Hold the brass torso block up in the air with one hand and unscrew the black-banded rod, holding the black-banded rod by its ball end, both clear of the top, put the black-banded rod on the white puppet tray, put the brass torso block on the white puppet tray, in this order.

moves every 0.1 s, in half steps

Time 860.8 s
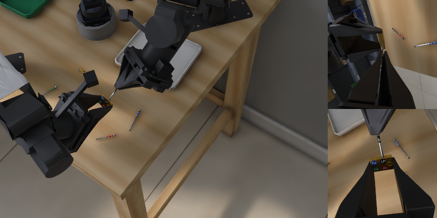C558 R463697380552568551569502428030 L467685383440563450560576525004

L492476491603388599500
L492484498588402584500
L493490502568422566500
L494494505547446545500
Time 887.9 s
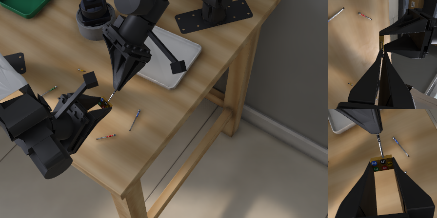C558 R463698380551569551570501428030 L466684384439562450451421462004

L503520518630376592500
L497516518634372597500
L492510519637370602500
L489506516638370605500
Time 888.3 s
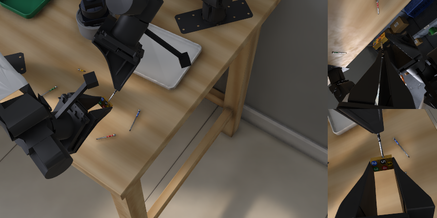C558 R463698380551569551569502428030 L466685383440563450513446417004

L485500514638368607500
L481496509635370608500
L479494502631372609500
L478492496628374610500
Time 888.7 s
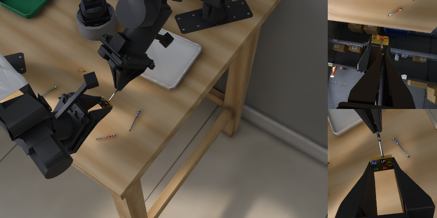C558 R463698380551569551569502428030 L467686383440563450571512430004

L478490491626374612500
L479484488624374611500
L482476484619376614500
L485472481615376613500
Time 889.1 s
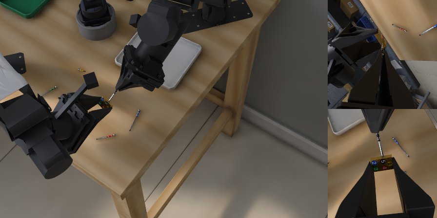C558 R463698380551569551569502428030 L467686382441563450574567497004

L489474480612378610500
L490476483600386600500
L491482487586400585500
L492488493566420565500
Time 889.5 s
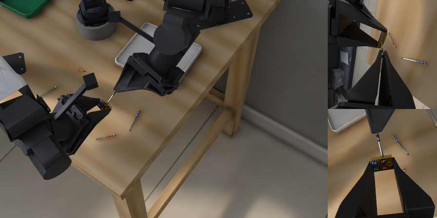C558 R463698379551570550569502428030 L466686383440563451529574560004

L495492496545442544500
L496496499527462529528
hold
hold
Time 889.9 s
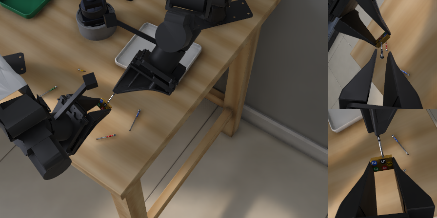C558 R463698379551570550569501428030 L466686383440563450502563578028

hold
L504498501484512489500
L510512509459548463500
L515520513433580437500
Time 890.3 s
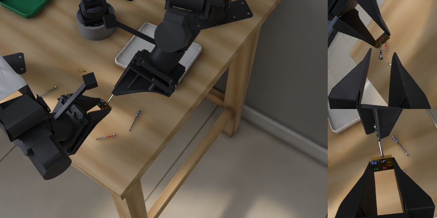C558 R463698379551569551569501428030 L466687383440563450503564577032

L516520509410606416500
L515514500395622403500
L516510494386630396500
L519510491384634391500
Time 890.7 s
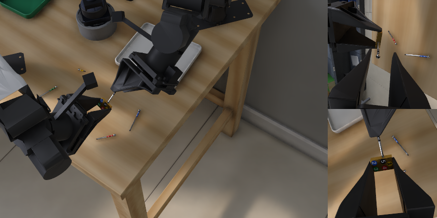C558 R463698380551569551569501428030 L467687383441563450554577534032

L520508487380634388500
L517502484379634386500
L516490480377632387500
L515482475374628388500
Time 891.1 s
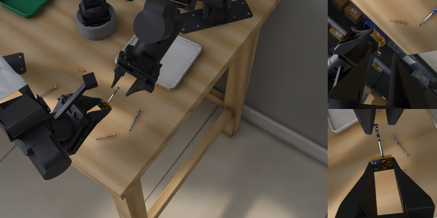C558 R463698380551569551569501428030 L467686382441563450580543459032

L510478472370628389500
L506472473367626393500
L501464475364628394500
L495460480364628394500
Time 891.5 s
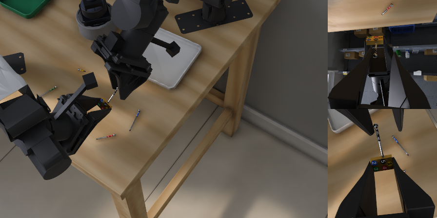C558 R463698380551569551569501428030 L466685380441563449548477415032

L491466487364628394500
L487470494365628392500
L485474500366628394500
L490480505378618404500
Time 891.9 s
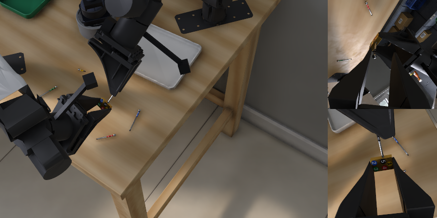C558 R463698380551569551569501428030 L465684381440562450479427435032

L498488506400600423500
L501492504424574445500
L500490500448550464500
hold
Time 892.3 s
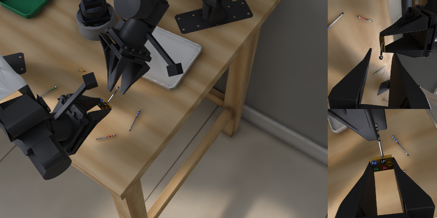C558 R463698380551569551569501428030 L466685382440563450438425479032

L497484497
hold
L498488499491506502468
hold
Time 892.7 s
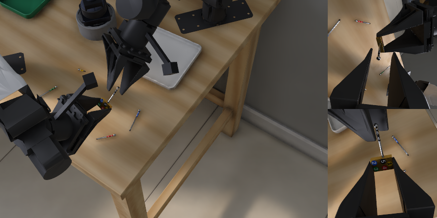C558 R463698380551569551569501428030 L465684382440562450433427488019

hold
hold
L501498504513486514500
L505512510543456531500
